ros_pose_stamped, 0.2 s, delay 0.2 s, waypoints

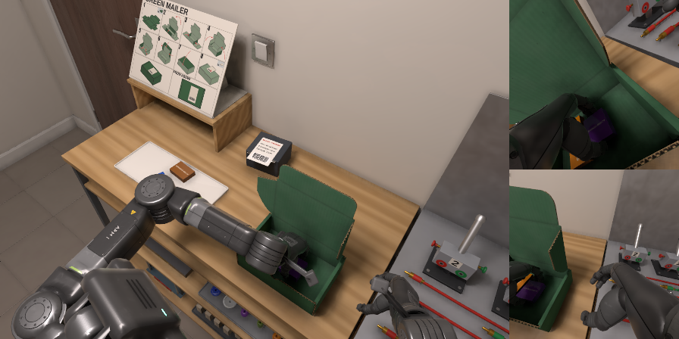R 553 -237 941, -1 50 -87, 100 -4 -4, 52, tips 15 13 124, 24 81 125, 6 80 125, -10 40 66, -21 39 60. L 554 -39 844, 0 0 -100, -100 -4 0, 52, tips 15 -14 125, 24 -81 126, 6 -81 126, -10 -42 56, -22 -42 51. Base. Camera 142 -248 1686, 53 44 -73, 63 -77 0
right_pose: {position: {x: 0.5532, y: -0.2366, z: 0.9411}, orientation: {x: -0.701, y: -0.665, z: -0.174, w: 0.192}}
right_gripper: {position: 0.0523}
right_thumb: {thumb_x: 0.0150, thumb_y: 0.0133, thumb_z: 0.1244}
right_index: {index_x: 0.0241, index_y: 0.0809, index_z: 0.1251}
right_middle: {middle_x: 0.0060, middle_y: 0.0804, middle_z: 0.1252}
right_ring: {ring_x: -0.0100, ring_y: 0.0405, ring_z: 0.0662}
right_little: {little_x: -0.0213, little_y: 0.0388, little_z: 0.0597}
left_pose: {position: {x: 0.5544, y: -0.0394, z: 0.8439}, orientation: {x: -0.722, y: 0.692, z: -0.001, w: 0.000}}
left_gripper: {position: 0.0517}
left_thumb: {thumb_x: 0.0153, thumb_y: -0.0141, thumb_z: 0.1246}
left_index: {index_x: 0.0236, index_y: -0.0810, index_z: 0.1256}
left_middle: {middle_x: 0.0063, middle_y: -0.0807, middle_z: 0.1255}
left_ring: {ring_x: -0.0097, ring_y: -0.0423, ring_z: 0.0564}
left_little: {little_x: -0.0219, little_y: -0.0417, little_z: 0.0511}
base: {forward: 0.0000, left: 0.0000, turn_left: 0.000}

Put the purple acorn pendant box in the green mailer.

right_pose: {position: {x: 0.5531, y: -0.2371, z: 0.9411}, orientation: {x: -0.703, y: -0.660, z: -0.179, w: 0.195}}
right_gripper: {position: 0.0534}
right_thumb: {thumb_x: 0.0149, thumb_y: 0.0133, thumb_z: 0.1244}
right_index: {index_x: 0.0241, index_y: 0.0810, index_z: 0.1251}
right_middle: {middle_x: 0.0069, middle_y: 0.0803, middle_z: 0.1251}
right_ring: {ring_x: -0.0098, ring_y: 0.0405, ring_z: 0.0662}
right_little: {little_x: -0.0206, little_y: 0.0389, little_z: 0.0592}
left_pose: {position: {x: 0.5533, y: -0.0399, z: 0.8434}, orientation: {x: -0.722, y: 0.692, z: -0.001, w: 0.000}}
left_gripper: {position: 0.0586}
left_thumb: {thumb_x: 0.0153, thumb_y: -0.0095, thumb_z: 0.1245}
left_index: {index_x: 0.0237, index_y: -0.0861, index_z: 0.1256}
left_middle: {middle_x: 0.0063, middle_y: -0.0860, middle_z: 0.1255}
left_ring: {ring_x: -0.0098, ring_y: -0.0415, ring_z: 0.0566}
left_little: {little_x: -0.0213, little_y: -0.0409, little_z: 0.0511}
base: {forward: 0.0000, left: 0.0001, turn_left: 0.001}
